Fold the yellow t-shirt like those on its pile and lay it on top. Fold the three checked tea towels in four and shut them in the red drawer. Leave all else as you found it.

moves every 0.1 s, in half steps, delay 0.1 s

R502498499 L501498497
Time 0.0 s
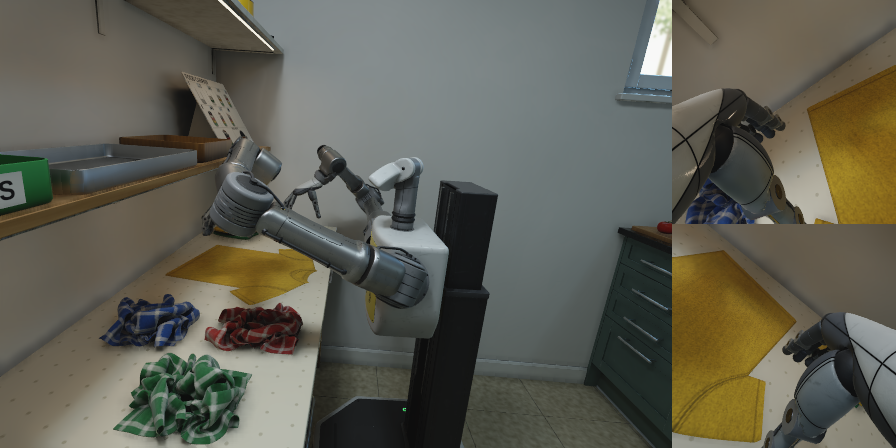C515 R471589597500600500400500500104t509490633i525612635m507613635r489613631e541582656 L423585517500600500600500500104t509510633i525388635m506387635r489387631e454543430

R502494499500502500500 L509492491501498502500
R501486502500506500500 L518482481500496504500
R501476502501512502500 L529470467499492507500
R500470504501516502500 L540460458498488510500
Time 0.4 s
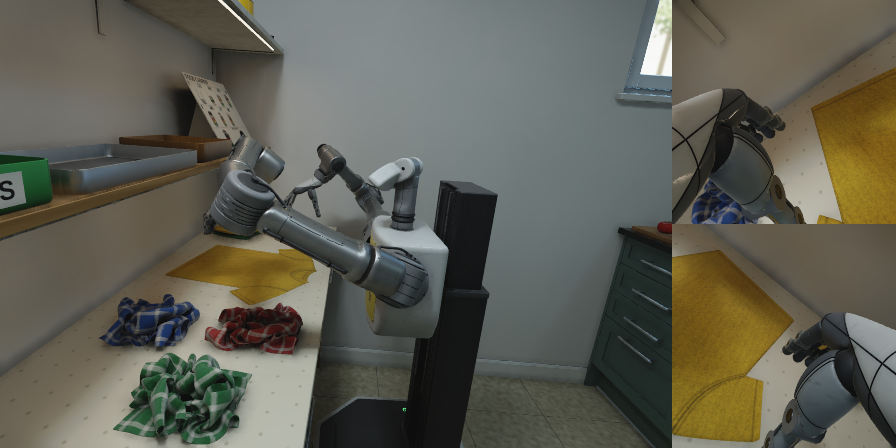C515 R471587598500600499400500504104t509490633i525612635m507613635r489613631e541581656 L425583514498600500600502502104t509510633i525388635m506387635r489387631e455542428

R499466507500518500500 L547454450497486512500e538446472
R500464509500520500500 L552450446497486512500e552430470
R500462509502522499500 L553446443497486512500e563424469
R497460508502522499500 L553446443495484513500e564430471
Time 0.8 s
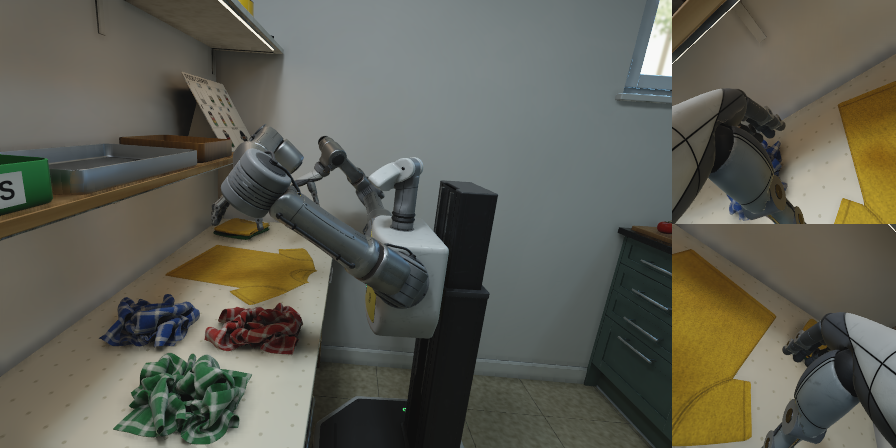C515 R470580600500600499402500518104t509490633i525612635m507613635r489613631e541574655 L434573504489599498599512512104t509510633i525388635m506387635r489387631e463531422

R497460508501522502500 L553446443495484513500e569432473
R498462510501522502500 L553446443496484511500e579432471
R498462510502522499500 L555446442496484511500e583436471
R497460508502522499500 L555446442497484512500e586442472
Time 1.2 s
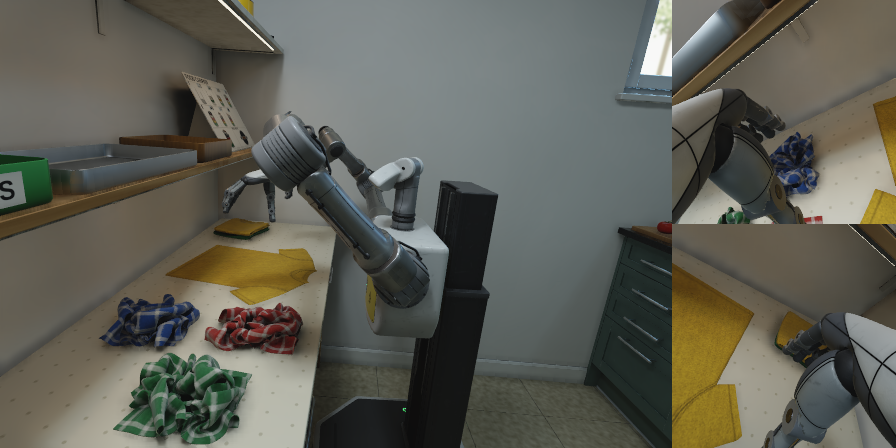C515 R469572602500600499406500534104t509490633i525612635m507613635r489613631e541565653 L445562491479598493595522523104t509510633i525388635m506387635r489387631e479516414

R497460508501522502500 L552446441497484512500e591448474
R498462510501522502500 L552446441495484513500e587458474
R500464509502520499500 L550450446495484513500e568474476
R499468507502518499500 L545456453496486511500e549486478
